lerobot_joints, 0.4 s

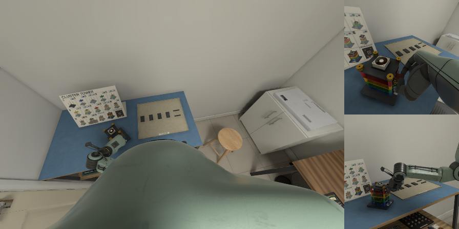R joints -60 5 95 -45 -93 120, 460 322 113, 39 25 -89, 55 -84 0, 3, tips 23 40 128, 24 71 131, 8 54 75, -13 51 67. Torso joints 826. Base. Camera 97 -14 941, 52 -11 -85, -20 -98 0
{"j1.pos": -59.6, "j2.pos": 5.0, "j3.pos": 94.6, "j4.pos": -44.8, "j5.pos": -93.3, "j6.pos": 120.3, "grip.pos": 3, "thumb_x.pos": 22.6, "thumb_y.pos": 40.3, "thumb_z.pos": 127.9, "index_x.pos": 24.0, "index_y.pos": 71.4, "index_z.pos": 130.5, "middle_x.pos": 8.2, "middle_y.pos": 53.9, "middle_z.pos": 75.5, "ring_x.pos": -13.4, "ring_y.pos": 51.5, "ring_z.pos": 67.5, "t1.pos": 825.7, "forward.pos": 0.0, "left.pos": 0.0, "turn_left.pos": 0.0}

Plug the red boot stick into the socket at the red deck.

{"j1.pos": -59.4, "j2.pos": 5.5, "j3.pos": 93.9, "j4.pos": -44.8, "j5.pos": -93.1, "j6.pos": 120.3, "grip.pos": 2, "thumb_x.pos": 22.4, "thumb_y.pos": 39.4, "thumb_z.pos": 127.9, "index_x.pos": 24.0, "index_y.pos": 72.4, "index_z.pos": 130.6, "middle_x.pos": 8.2, "middle_y.pos": 53.1, "middle_z.pos": 76.1, "ring_x.pos": -13.3, "ring_y.pos": 50.8, "ring_z.pos": 67.7, "t1.pos": 825.7, "forward.pos": 0.1, "left.pos": 0.0, "turn_left.pos": 0.0}
